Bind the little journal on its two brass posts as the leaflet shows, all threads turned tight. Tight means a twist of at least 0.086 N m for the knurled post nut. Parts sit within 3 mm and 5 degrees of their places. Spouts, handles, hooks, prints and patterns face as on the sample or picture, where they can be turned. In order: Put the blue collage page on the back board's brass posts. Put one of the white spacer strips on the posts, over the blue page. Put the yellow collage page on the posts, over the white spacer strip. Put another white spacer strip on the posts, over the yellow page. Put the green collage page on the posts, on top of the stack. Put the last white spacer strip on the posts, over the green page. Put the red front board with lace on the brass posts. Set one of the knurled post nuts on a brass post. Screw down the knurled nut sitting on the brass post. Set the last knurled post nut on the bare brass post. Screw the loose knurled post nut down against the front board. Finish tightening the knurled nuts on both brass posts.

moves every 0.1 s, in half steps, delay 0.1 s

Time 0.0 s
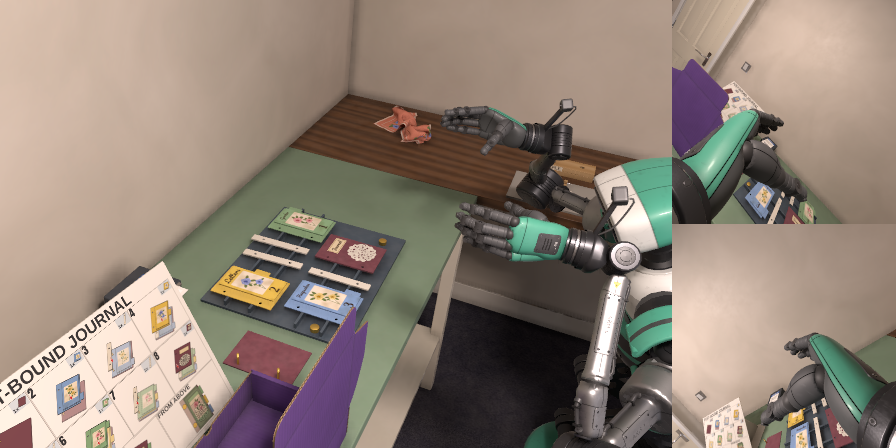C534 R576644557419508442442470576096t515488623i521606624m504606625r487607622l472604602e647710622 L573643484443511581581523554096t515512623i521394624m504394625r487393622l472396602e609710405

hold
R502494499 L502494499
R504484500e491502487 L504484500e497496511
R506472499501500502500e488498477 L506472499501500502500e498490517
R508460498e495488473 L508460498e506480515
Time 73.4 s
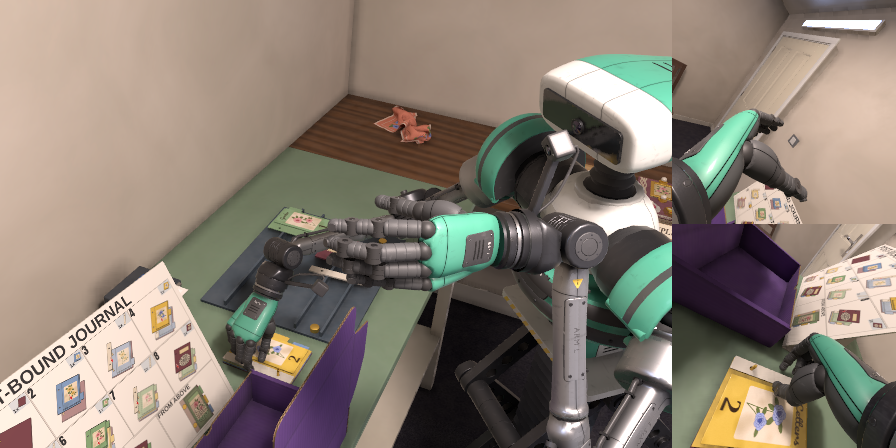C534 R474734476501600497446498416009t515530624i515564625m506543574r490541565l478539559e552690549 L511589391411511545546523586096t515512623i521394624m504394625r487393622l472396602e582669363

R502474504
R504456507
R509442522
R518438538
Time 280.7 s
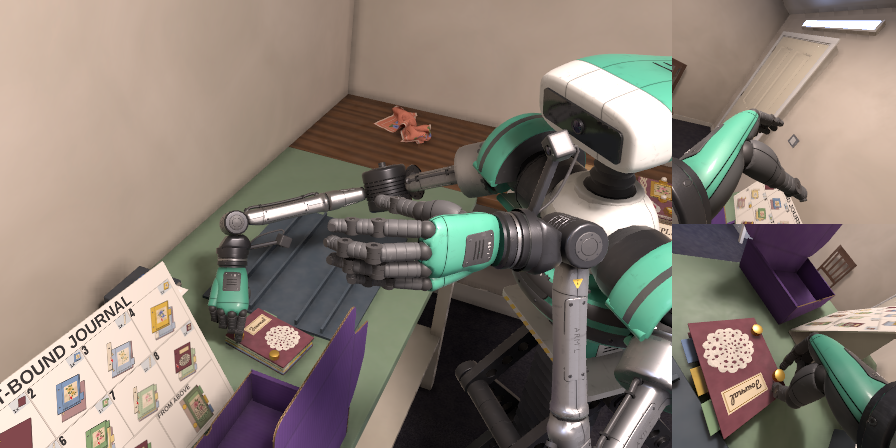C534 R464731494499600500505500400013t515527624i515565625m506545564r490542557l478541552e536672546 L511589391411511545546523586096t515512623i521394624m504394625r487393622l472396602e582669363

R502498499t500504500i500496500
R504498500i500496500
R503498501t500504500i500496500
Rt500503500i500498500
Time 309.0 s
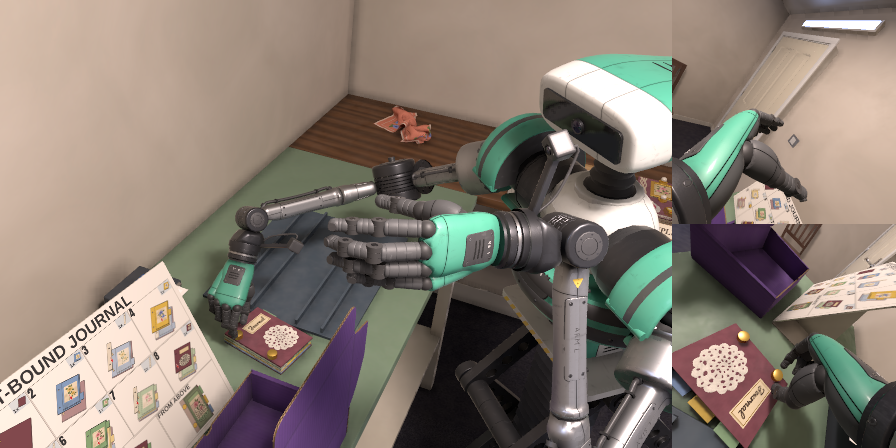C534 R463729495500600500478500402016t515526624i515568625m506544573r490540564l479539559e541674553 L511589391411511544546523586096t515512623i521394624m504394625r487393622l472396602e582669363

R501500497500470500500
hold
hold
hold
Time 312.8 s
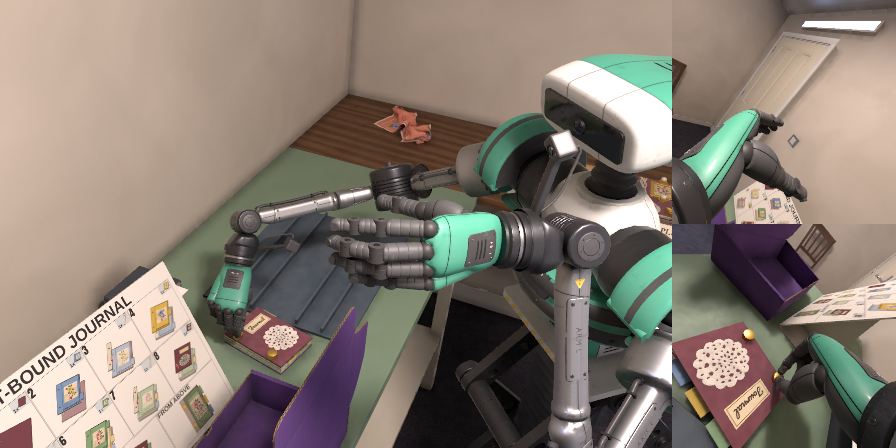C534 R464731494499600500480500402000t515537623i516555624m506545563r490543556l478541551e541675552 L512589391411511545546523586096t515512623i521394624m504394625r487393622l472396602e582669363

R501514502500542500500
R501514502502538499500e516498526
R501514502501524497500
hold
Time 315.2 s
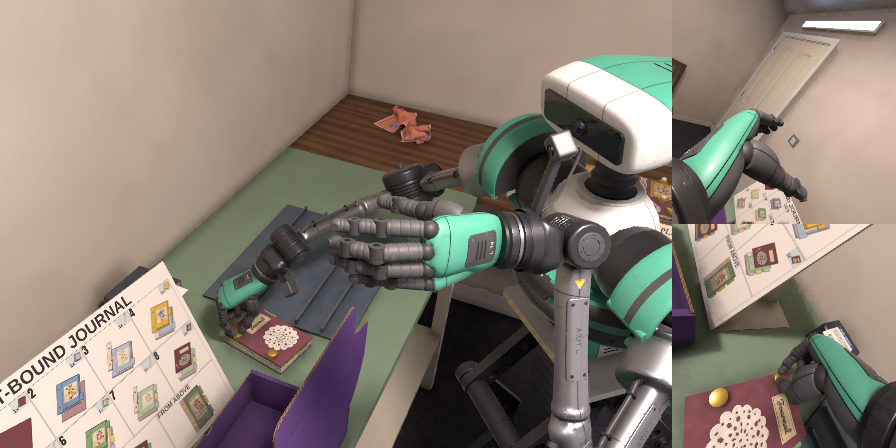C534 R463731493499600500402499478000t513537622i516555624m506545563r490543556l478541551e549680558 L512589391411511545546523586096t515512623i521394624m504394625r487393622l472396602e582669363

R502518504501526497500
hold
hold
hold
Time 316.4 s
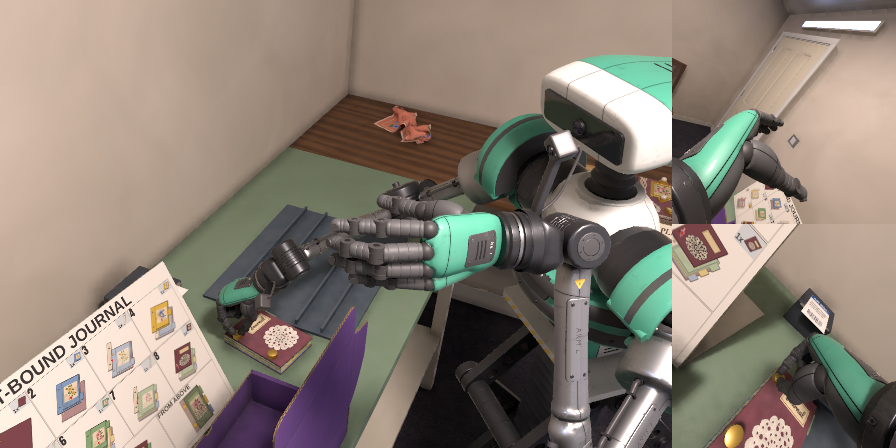C534 R462730493499600499404499527000t512537622i516555624m506545563r490543556l478541551e547685548 L512589391411511545546523586096t515512623i521394624m504394625r487393622l472396602e582669363

hold
hold
R504520503501514497500
R504520503498526496500e494504480
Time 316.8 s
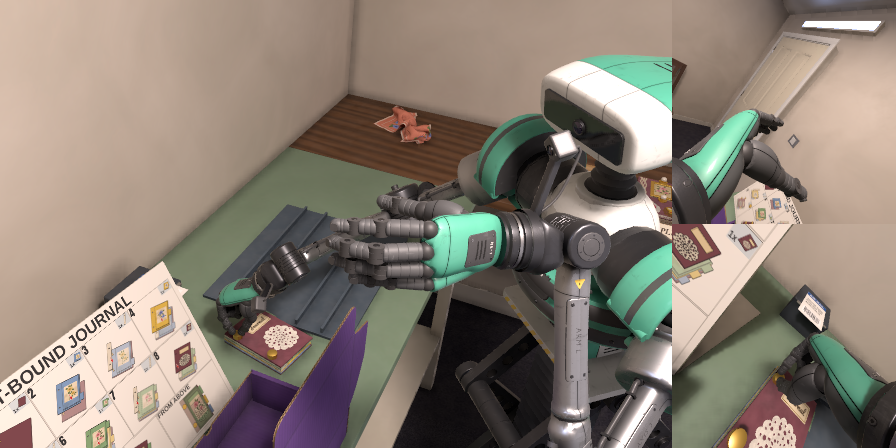C534 R462730493499600501405498531000t512537622i516555624m506545563r490543556l478541551e547686547 L512589391411511545546523586096t515512623i521394624m504394625r487393622l472396602e582669363

R504520503500532496500
R504520503501534497500
R504520503501534497500
R504520503500532496500
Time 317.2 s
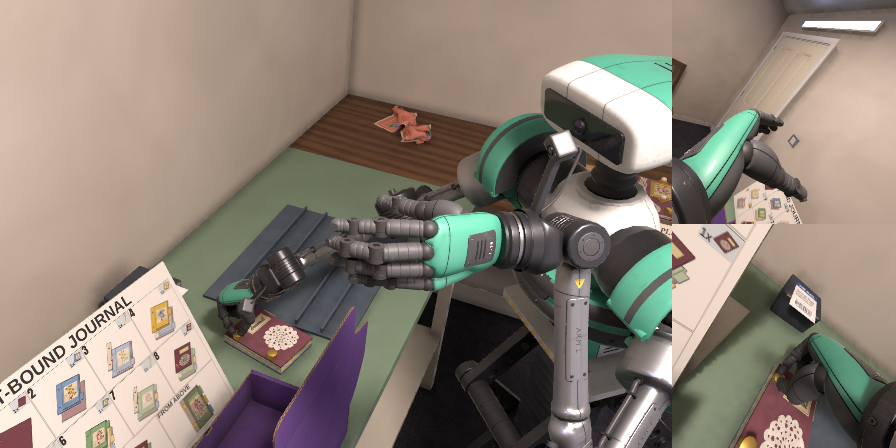C534 R462730493499600500412499547000t512537622i516555624m506545563r490543556l478541551e545686542 L512589391411511545546523586096t515512623i521394624m504394625r487393622l472396602e582669363

R503520501500520496500
hold
hold
R505520502501518497500
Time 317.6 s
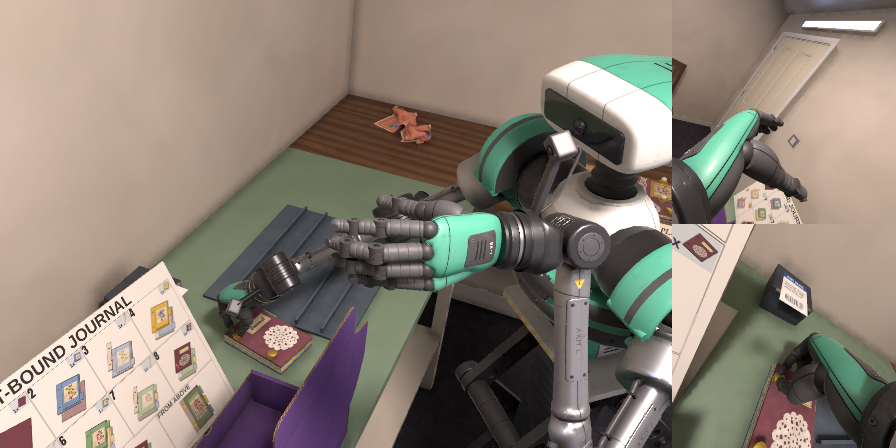C534 R462730494499600500421499561000t512537622i516555624m506545563r490543556l478541551e544687538 L512589391411511545546523586096t515512623i521394624m504394625r487393622l472396602e582669363

R505520502501532497500
R505522502501526497500
hold
R505520502
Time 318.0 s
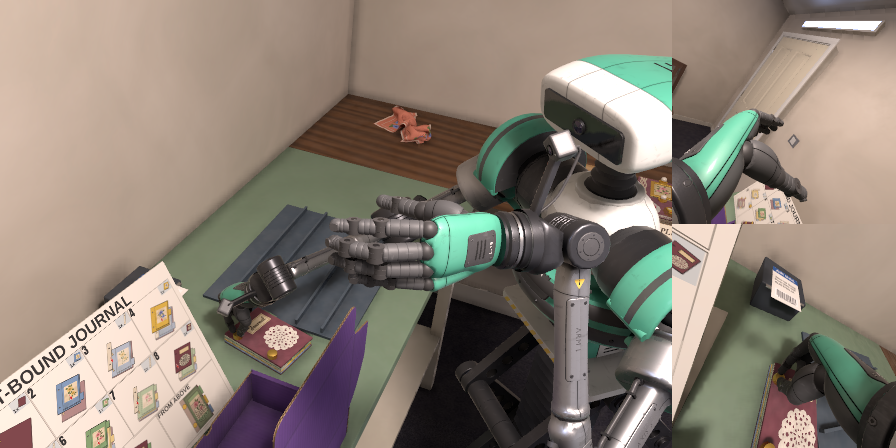C534 R462730494499600501431499572000t511538622i516555624m506545563r490543556l478541551e543687534 L512589391411511544546523586096t515512623i521394624m504394625r487393622l472396602e582669363

hold
R504520500498502496500
R504520500498510496500
R505522502500520496500
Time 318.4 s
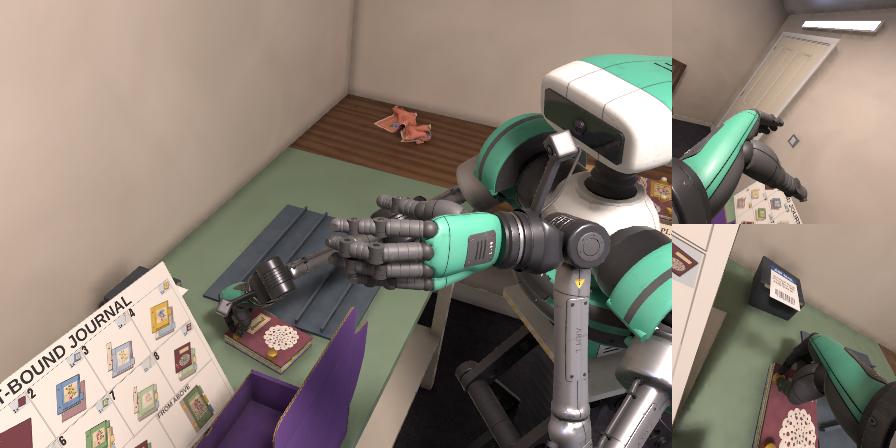C534 R462730494499600500431499573000t511538622i516555624m506545563r490543556l478541551e543687534 L512589391411511545546523586096t515512623i521394624m504394625r487393622l472396602e582669363

R505522502501526497500
R505522502501526497500
hold
R505522502500508496500
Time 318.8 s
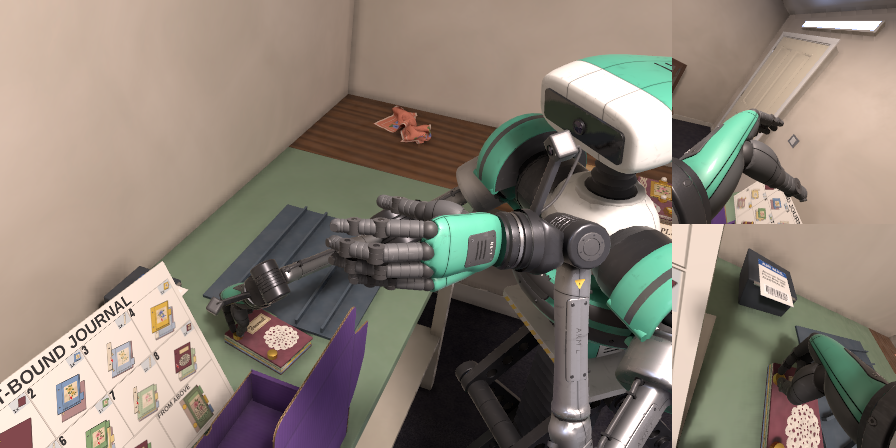C534 R462730494498600501443499582000t510538622i516555624m506545563r490543556l478541551e541687529 L512589391411511545546523586096t515512623i521394624m504394625r487393622l472396602e582669363

hold
hold
R507520501498490496500t507514496i502487495m500500499
R507518501501482497500t506508498i501493497m500499501r500499502l500500501
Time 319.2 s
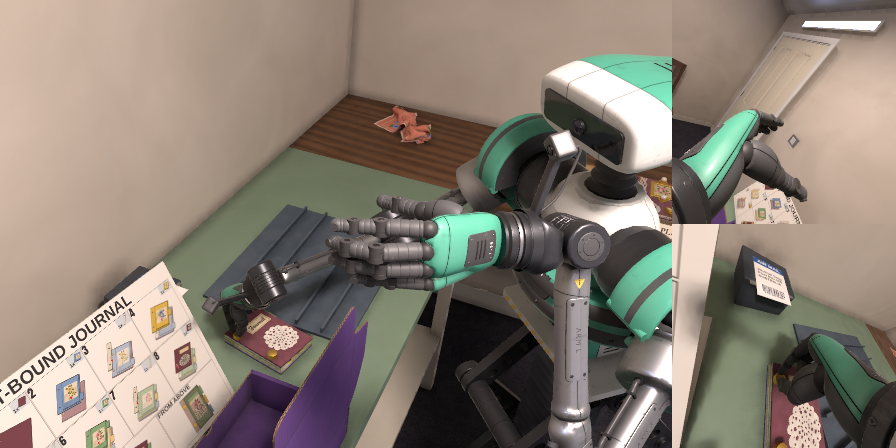C534 R462730494499600501445499584000t510538622i516555624m506545563r490543556l478541551e541687528 L512589391411511545546523586096t515512623i521394624m504394625r487393622l472396602e582669363

R505514502501480497500t505497501i499504500m500499504r501496504l501497503
R505510502501484497500t504489502i499511501m500497508r500498508l500499504
R504506503499488498500t504487502i499512502m500499509r500499507l500499504
R503502501499490498500t503487502i498512502l500500503
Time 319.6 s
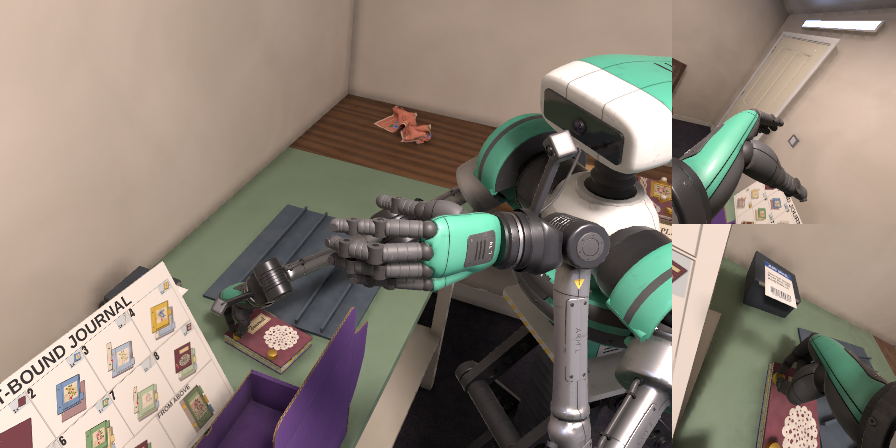C534 R462730494499600501435499576000t513537622i516558623m507544567r490540561l479539554e542687532 L511589391411511545546523586096t515512623i521394624m504394625r487393622l472396602e582669363

R500496500t502490502i499504501r500500502
R500490500t500498500m500500502r500500502l501500502
Rt499502500i500499500r500500501
Rl500500502
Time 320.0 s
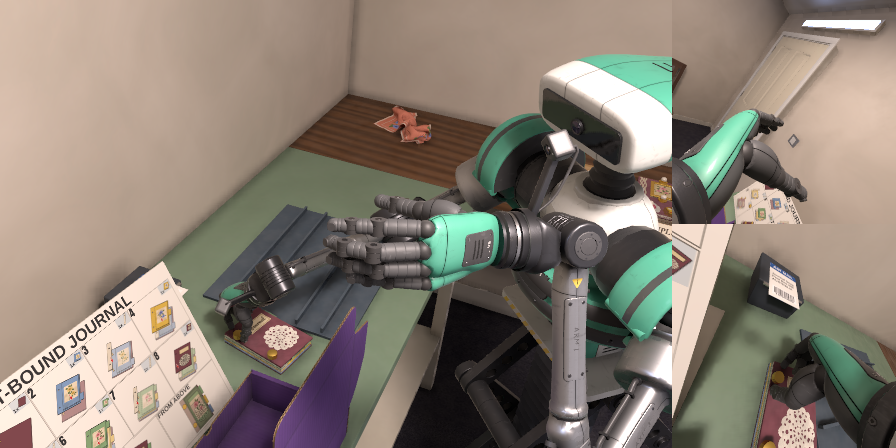C534 R463730494500600500432500573018t516523625i515569626m507543574r490540565l478539557e543687533 L511589391411511545546523586096t515512623i521394624m504394625r487393622l472396602e582669363

Ri500499500
Rt500501500
R499498498500496500500t500503500i500497500
R501490497500480500500t501504499i501495499m500501499l501500500e501494524
R504484498500460500500t501510498i502489498m500500498r500500498l501500499e505490545
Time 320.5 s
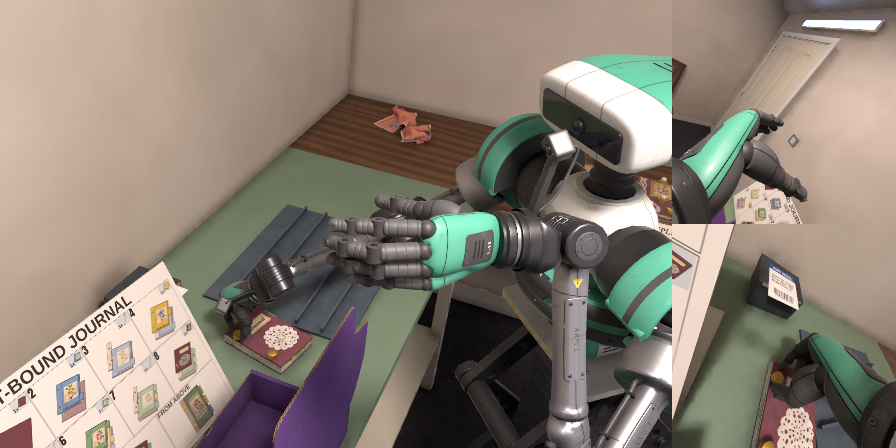C534 R463730494500600500432500573014t515526624i515568626m507543575r490540566l478539559e543687534 L511589391411511545546523586096t515512623i521394624m504394625r487393622l472396602e582669363

R504484500500436500500t500502499i500497499m499500500r500500499l501500500
R508486498500418500500t500506498i500493498m500500499r500500498l500500499
R517492493500408500500t499496501i499505501m500500501r500500501l500500501
R527496486498406501500
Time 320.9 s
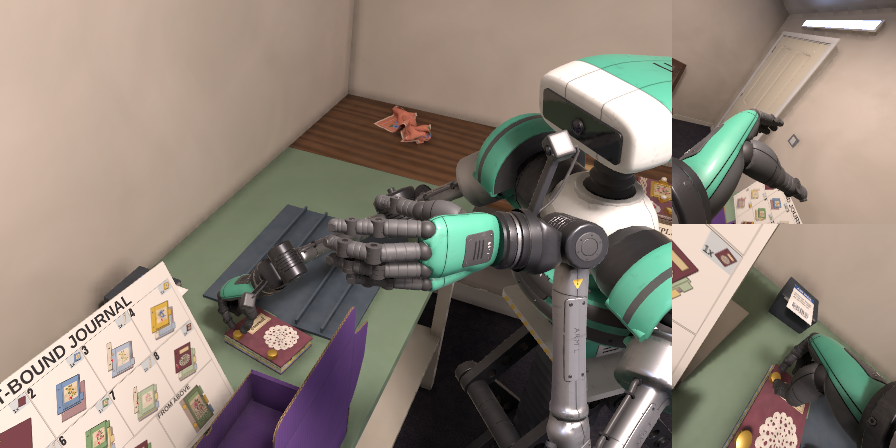C534 R463727493500600501408500539004t516533623i516560624m506543574r490540565l479539559e545685546 L511589391411511545546523586096t515512623i521394624m504394625r487393622l472396602e582669363

R536498479497406499500e524468573
R545500474499406498500e519464562
R550500470500406500500e514464549
R550500470498406501500
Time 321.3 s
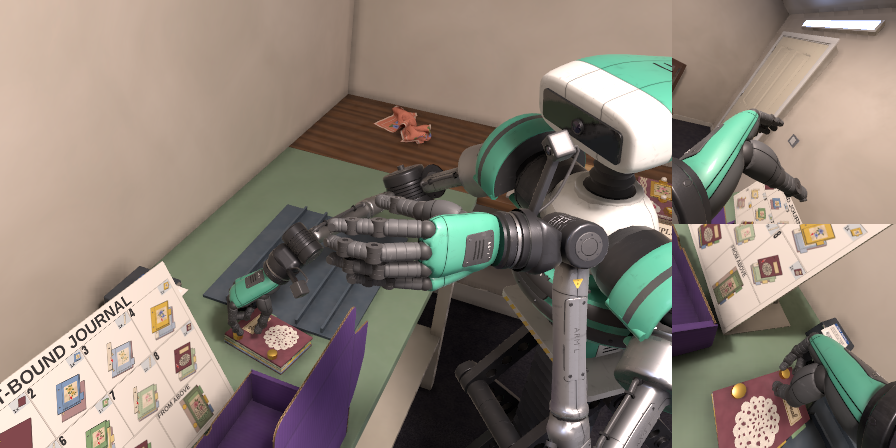C534 R471726489500600501404501473009t515530624i515564625m506543574r490540566l479539560e550679560 L511589391411511545546523586096t515512623i521394624m504394625r487393622l472396602e582669363

R546498472497406499500
R539500475499406498500
R526502480499406498500
R513506486499408498500
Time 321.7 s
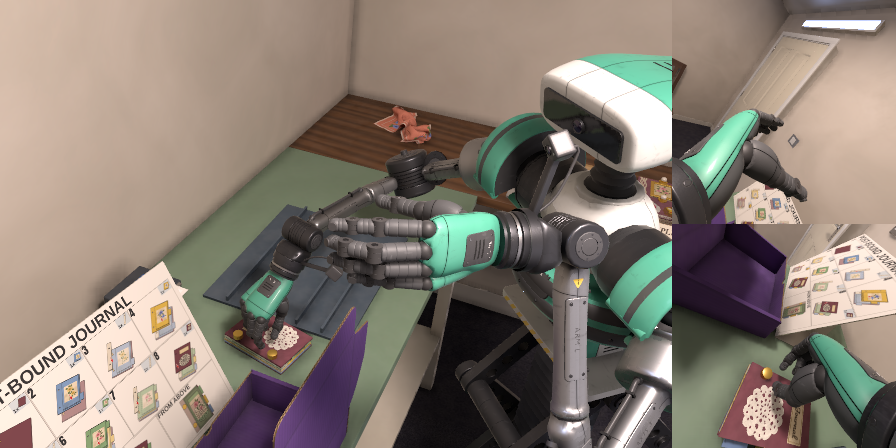C534 R479726484500600501435500424010t515529624i515564625m506543574r490540566l479539560e550674565 L511589391411511545546523586096t515512623i521394624m504394625r487393622l472396602e582669363

R506510490497424499500
R501512493497444499500
R500508496499470498500
hold
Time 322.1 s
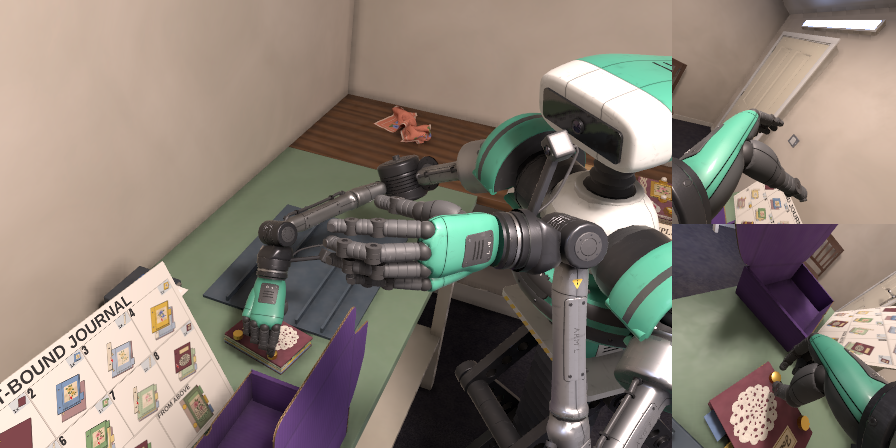C534 R482728481500600500488500401010t515529624i515564625m506543574r490540566l479539560e545675558 L511589391411511544546523586096t515512623i521394624m504394625r487393622l472396602e582669363

R501500502500498500500
hold
hold
R500502500t500502500i500498500
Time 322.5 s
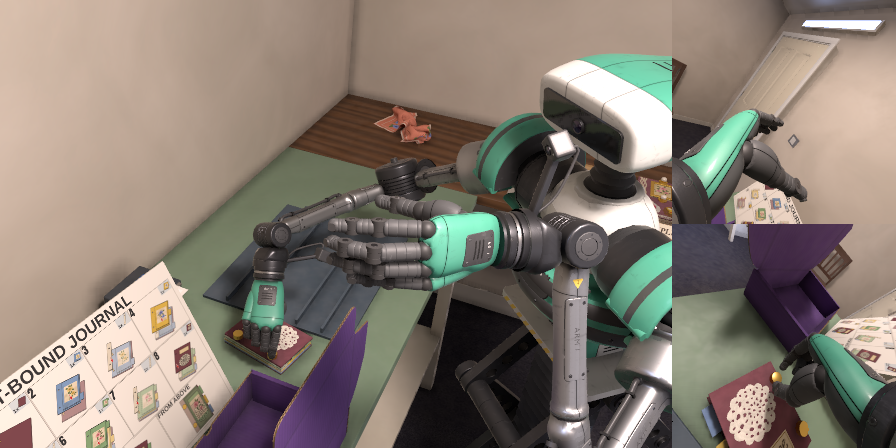C534 R482729481500600500497500400010t515529624i515564625m506543574r490540566l479539560e545675557 L511589391411511545546523586096t515512623i521394624m504394625r487393622l472396602e582669363

R500504500t500505500i500496500
R501504502
R501504502t500502500
R500506500t501508498i501492498m500500498r500500498l500500498
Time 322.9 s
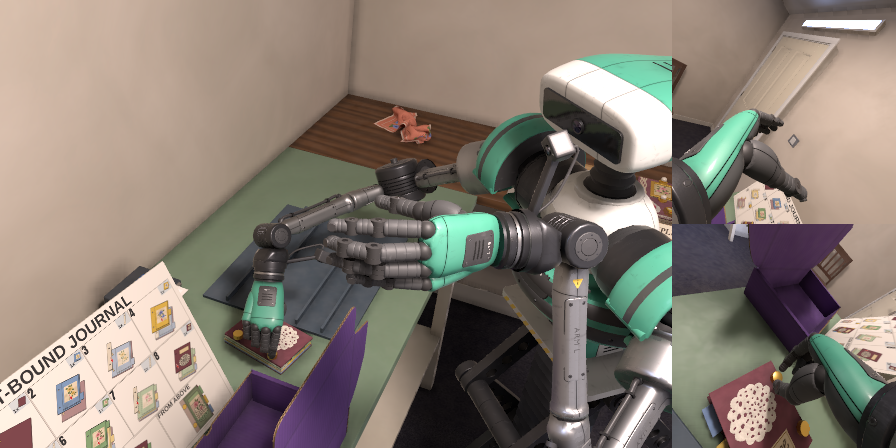C534 R482730481500600500497500400004t515533624i515561625m506543574r490540566l479539560e545675557 L511589391411511545546523586096t515512623i521394624m504394625r487393622l472396602e582669363

R500506500t500501500i500499500m499500500r500501500l501500500
R500506500t501507498i501493498m500500499r500500499l500500499
R501506502t501513496i502487495m500500497r500500497l500500498
Rt502515495i503485494r500500497l501500497
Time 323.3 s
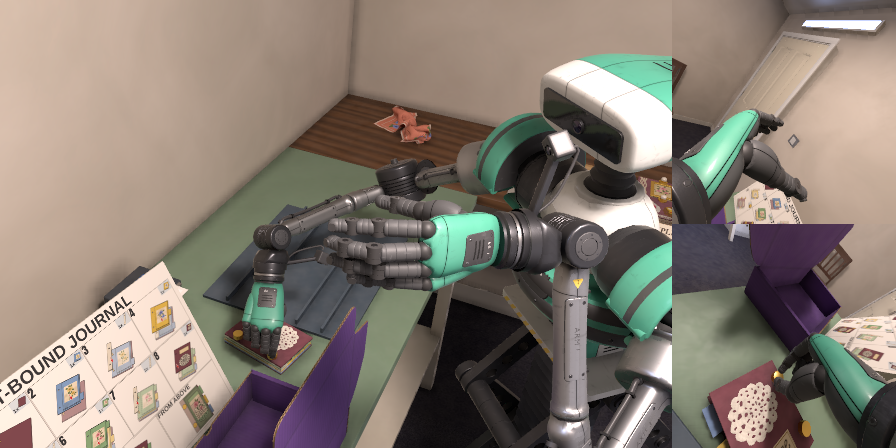C534 R482730481500600500497500400000t515536623i516558625m506543573r490541565l479539559e545676557 L511589391411511545546523586096t515512623i521394624m504394625r487393622l472396602e582669363

R501506502t501512496i502488495m500500497r500500497
Rt501509497i502490497m500500497r500500497l501501498
Rt500506498i501493498m500500497l500500498
Rm500500497r500500497l500500498
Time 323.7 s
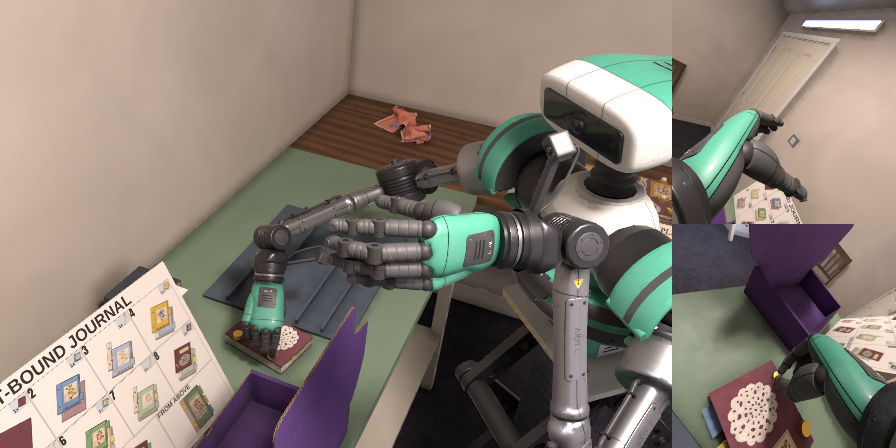C534 R482730481500600500497500400000t516539623i516556624m506543570r490540562l479540556e545676557 L511589391411511545546523586096t515512623i521394624m504394625r487393622l472396602e582669363

R501510502t501512495i502487494m500500497r500501497l500500498
R501512502t501514494i502485493m500500497l500501498
R501514502m500500497r500501498l500501498
R501516502502504499500i503485494m500501498
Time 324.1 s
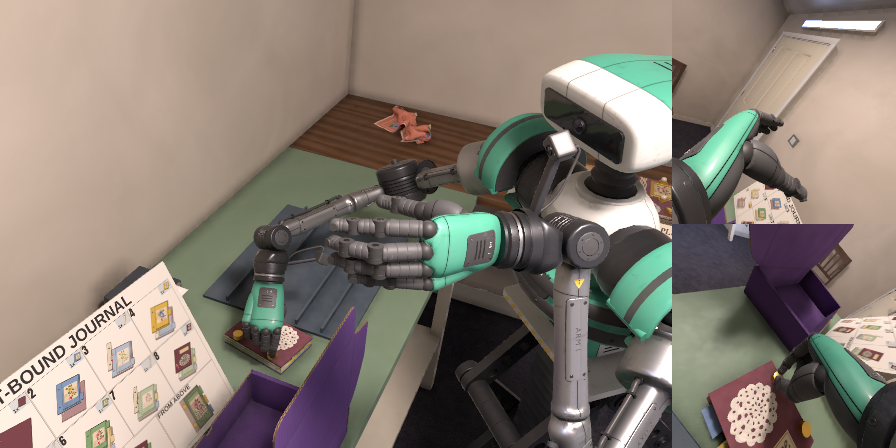C534 R482730481500600499497499400000t515538623i516556624m507544565r490541558l479540553e545676557 L512589391411511545546523586096t515512623i521394624m504394625r487393622l472396602e582669363

R501516502502516499500t502515494m500501498r500501498l500501499
R501518502502530499500l500501499
R501518502502536499500
R501518502501536497500r499501499
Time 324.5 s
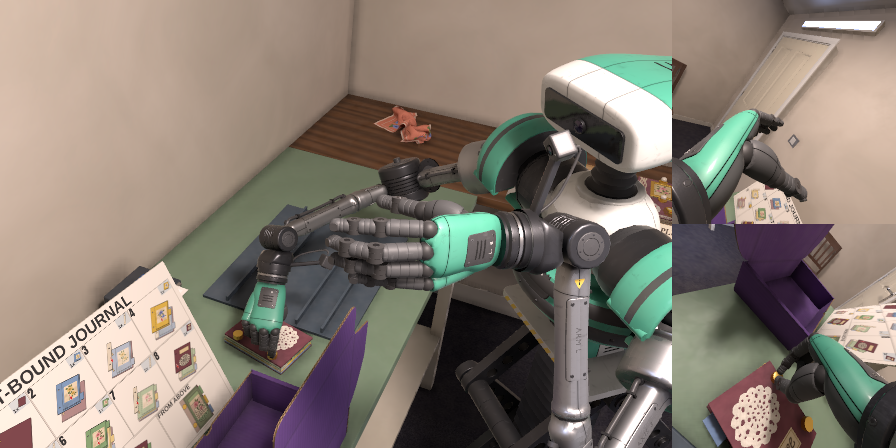C534 R482730481499600500482500402000t515538623i518555624m507545563r490542556l478542551e546676559 L512589391411511545546523586096t515512623i521394624m504394625r487393622l472396602e582669363

R501518502499524498500
hold
hold
R501520502502514499500
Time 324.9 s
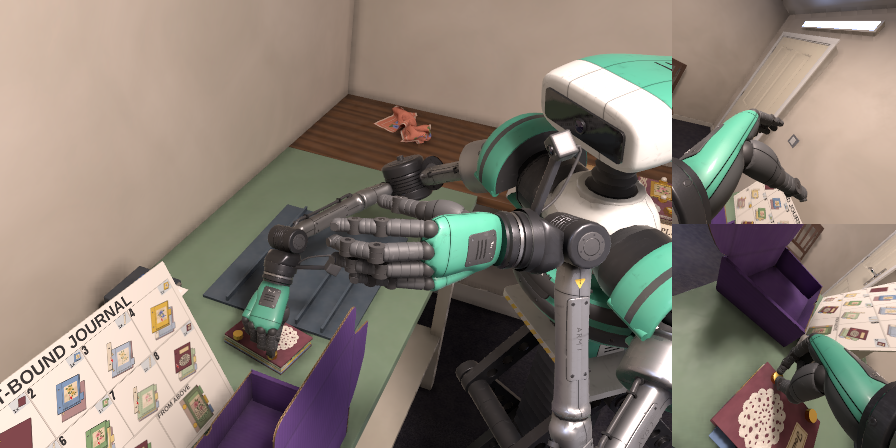C534 R482730481499600499469499405000t514538623i518555624m507545563r490543556l478542551e548676561 L512589391411511545546523586096t515512623i521394624m504394625r487393622l472396602e582669363

R501520502504528498500
R501520502501534497500
R501520502501532497500
R501520502501520497500
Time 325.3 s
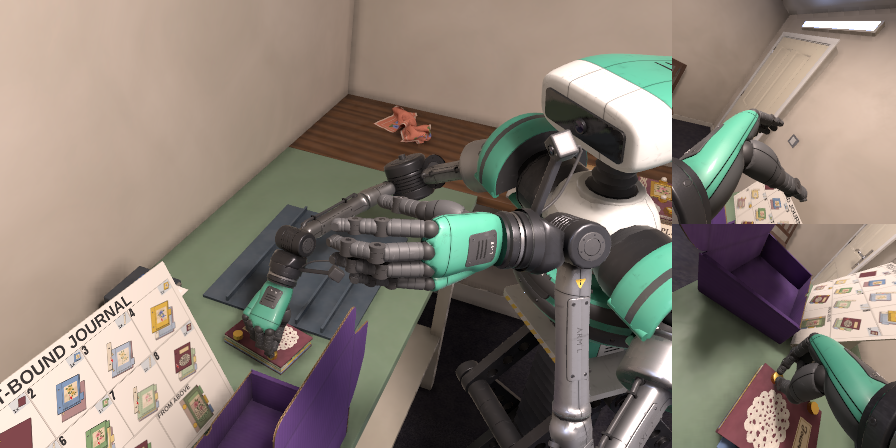C534 R482730481499600500455499411000t514538623i518555624m507545563r490543556l478542551e550675563 L512589391411511545546523586096t515512623i521394624m504394625r487393622l472396602e582669363

hold
R501520502502502499500
hold
hold
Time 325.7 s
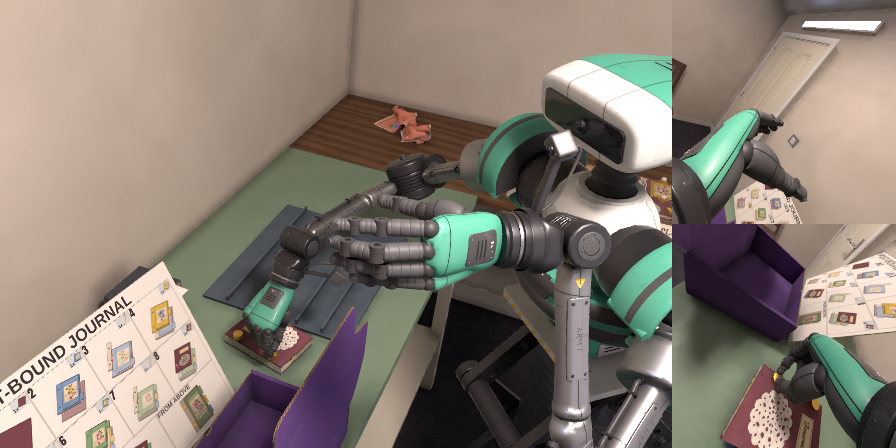C534 R482730481499600500447499415000t513537623i518554624m507545563r490543556l478542551e550676563 L512589391411511545546523586096t515512623i521394624m504394625r487393622l472396602e582669363

R502522504501518497500
R502522504501534497500
R502522504501540497500
R501522502501540497500
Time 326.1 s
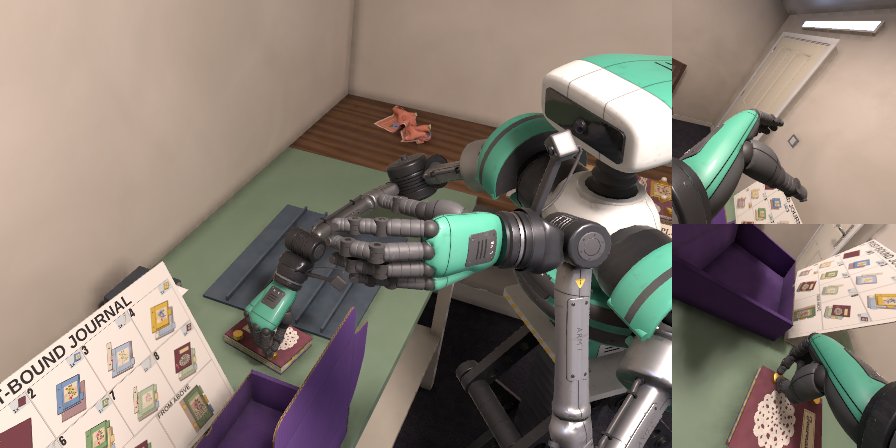C534 R482730481499600500435499424000t513538623i518554624m507545563r490543556l478542551e551676564 L512589391411511545546523586096t515512623i521394624m504394625r487393622l472396602e582669363

R501522502501542497500
R502522504501540497500
R502522504501526497500
hold
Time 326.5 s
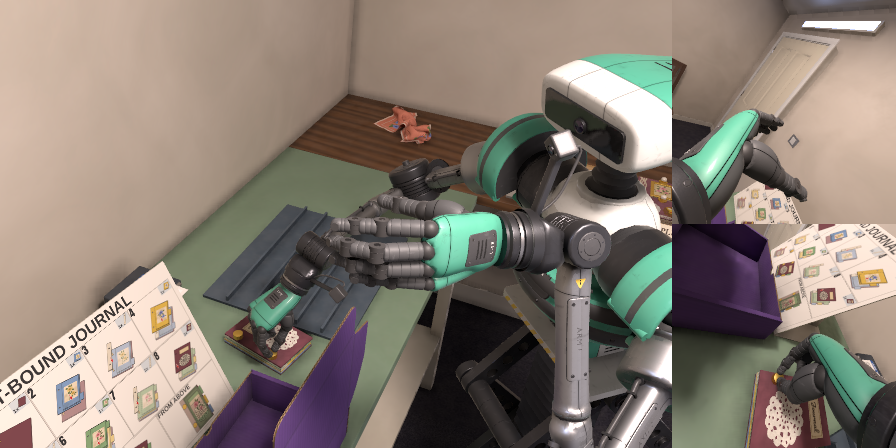C534 R482730481499600499417499444000t511538622i518554624m507545563r490543556l478542551e553679563 L512589391411511545546523586096t515512623i521394624m504394625r487393622l472396602e582669363

hold
R502522504503516496500
R500522504501532497500
R503522505501540497500
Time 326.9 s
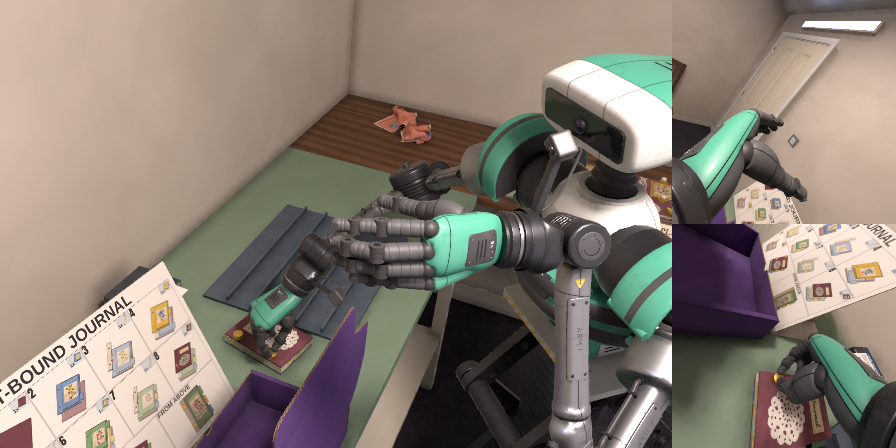C534 R482730481499600499413499451000t511538622i518554624m507545563r490543556l478542551e553680562 L512589391411511545546523586096t515512623i521394624m504394625r487393622l472396602e582669363

R503522505502538499500
R503522505502526499500
R503522505
hold
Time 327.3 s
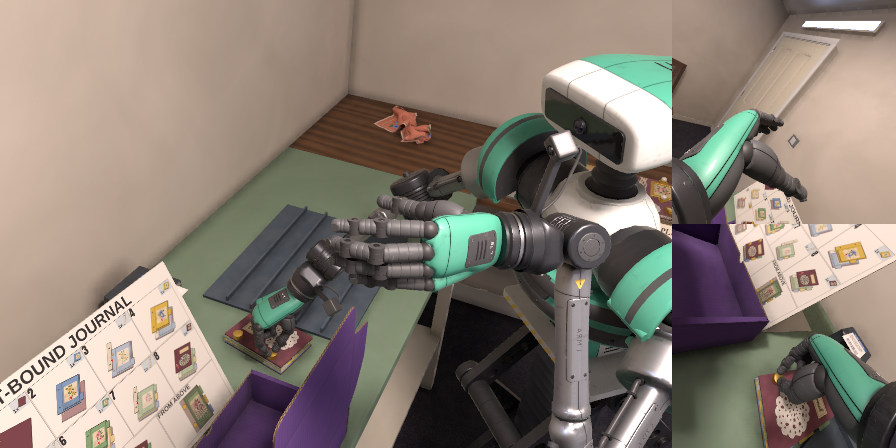C534 R481730481498600499405498470000t510538622i518555624m507545563r490543556l478542551e554684559 L512589391411511545546523586096t515512623i521394624m504394625r487393622l472396602e582669363

hold
R503524505502516495500
R503524505502532495500e500516482
R503524505503540496500
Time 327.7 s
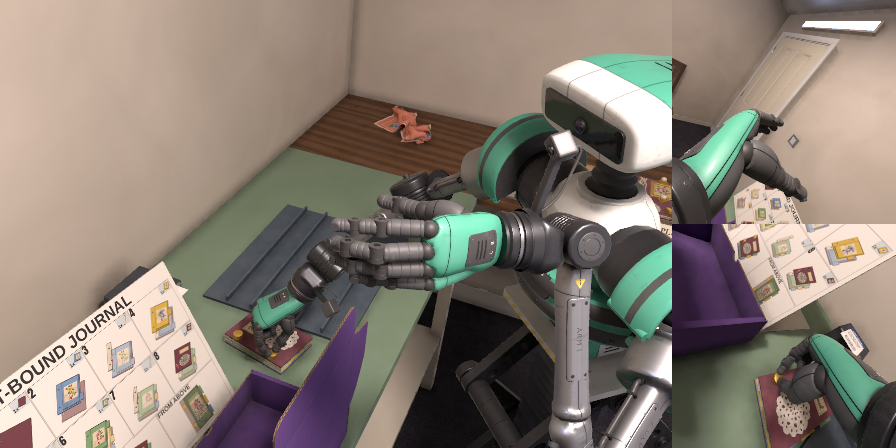C534 R481730481499600499403499477000t510538622i518555624m507545563r490543556l478542551e554684558 L512589391411511545546523586096t515512623i521394624m504394625r487393622l472396602e582669363

R504524507503538496500
R504524507501526497500
hold
hold
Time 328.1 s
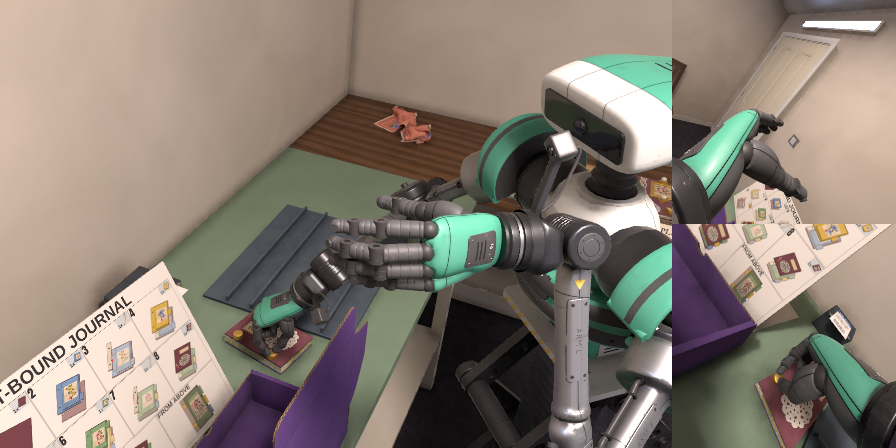C534 R481730481498600499400498498000t509538622i518554624m507545563r490543556l478542551e554687554 L512589391411511545546523586096t515512623i521394624m504394625r487393622l472396602e582669363

R504522507503492496500t507515495
R504522507503482496500t507509497i500492496m500500502r500499502l500499501
R504518507503480496500t506499501i499502500m500499507r500499504l500499503
R503512505503484496500t505492502i498509501m500499507r500498508l501498506
